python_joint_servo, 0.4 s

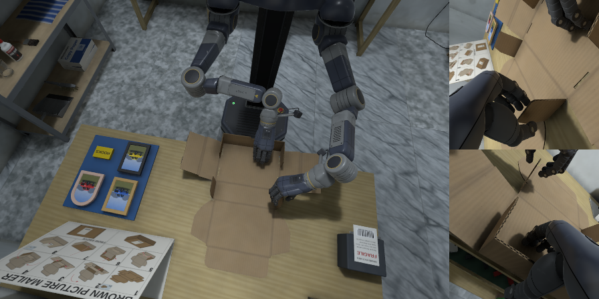R joints 7 78 -86 87 40 -84 79, 525 55 816, 3 1 -100, 100 3 3, 75, tips 15 3 126, 20 90 126, 4 97 125, -12 92 122, -27 93 108. L joints 15 82 -51 30 87 -75 -94, 719 131 875, 42 -1 -91, 3 100 0, 25, tips 15 -27 124, 21 -67 126, 4 -67 125, -12 -68 122, -28 -70 109. Torso joints 441. Base. Camera 898 -29 1668, -38 -9 -92, -19 98 -2
right.servo_j([0.117, 1.368, -1.505, 1.517, 0.701, -1.471, 1.374])
right.gripper.move(0.075)
right.move_thumb(0.015, 0.003, 0.126)
right.move_index(0.020, 0.090, 0.126)
right.move_middle(0.004, 0.097, 0.125)
right.move_ring(-0.012, 0.092, 0.122)
right.move_little(-0.027, 0.093, 0.108)
left.servo_j([0.263, 1.423, -0.890, 0.516, 1.519, -1.308, -1.642])
left.gripper.move(0.025)
left.move_thumb(0.015, -0.027, 0.124)
left.move_index(0.021, -0.067, 0.126)
left.move_middle(0.004, -0.067, 0.125)
left.move_ring(-0.012, -0.068, 0.122)
left.move_little(-0.028, -0.070, 0.109)
torso.move(0.441)
base.move(0.000, 0.000, 0.000)

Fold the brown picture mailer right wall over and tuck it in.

right.servo_j([0.114, 1.358, -1.507, 1.491, 0.726, -1.466, 1.355])
right.gripper.move(0.076)
right.move_index(0.021, 0.093, 0.126)
right.move_middle(0.004, 0.096, 0.126)
right.move_little(-0.027, 0.093, 0.107)
left.servo_j([0.239, 1.421, -0.881, 0.450, 1.522, -1.299, -1.698])
left.gripper.move(0.026)
left.move_little(-0.027, -0.070, 0.109)
